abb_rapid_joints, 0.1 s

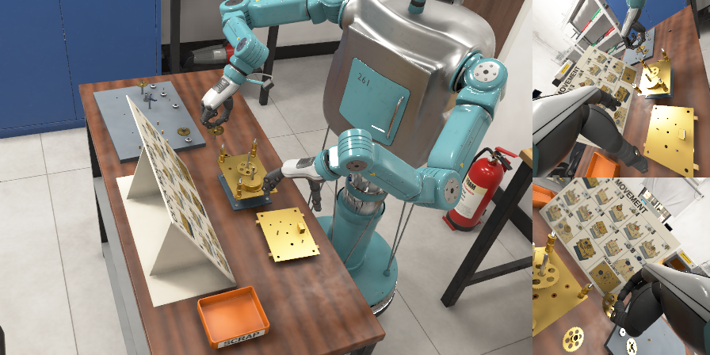R joints 63 52 -61 121 37 -84 66, 506 -226 982, 5 1 -100, 99 -9 5, 0, tips 18 36 106, 19 52 108, 7 45 63. L joints 61 18 -27 84 62 -94 -29, 559 122 1032, 0 0 -100, -42 91 0, 96, tips 15 12 123, 21 -106 124, 4 -106 125. Torso joints 329. Base. Camera 1267 646 1892, -55 -48 -68, -73 67 12
T_ROB_R: MoveAbsJ [62.9,52.2,-61.4,121.0,37.2,-83.7,65.9], vmax, fine, tool0;
T_ROB_R: g_MoveTo 0.0;
T_ROB_R: Set_thumb [17.7,36.3,106.5];
T_ROB_R: Set_index [19.3,52.0,108.3];
T_ROB_R: Set_middle [6.6,44.9,63.0];
T_ROB_L: MoveAbsJ [61.2,18.5,-27.1,84.2,61.9,-94.1,-28.7], vmax, fine, tool0;
T_ROB_L: g_MoveTo 96.0;
T_ROB_L: Set_thumb [15.2,12.0,123.1];
T_ROB_L: Set_index [21.2,-105.7,124.2];
T_ROB_L: Set_middle [4.1,-106.2,125.3];
Set_torso [328.5];
Set_base [0.0,0.0,0.0];

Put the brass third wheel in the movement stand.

T_ROB_R: MoveAbsJ [65.9,44.5,-64.3,123.5,35.5,-92.0,72.0], vmax, fine, tool0;
T_ROB_R: Set_thumb [18.3,41.1,104.3];
T_ROB_R: Set_index [20.4,47.0,106.2];
T_ROB_R: Set_middle [6.6,44.9,62.9];
T_ROB_L: MoveAbsJ [61.1,18.5,-27.1,84.2,61.9,-94.1,-28.7], vmax, fine, tool0;
Set_base [-0.1,-0.1,0.0];
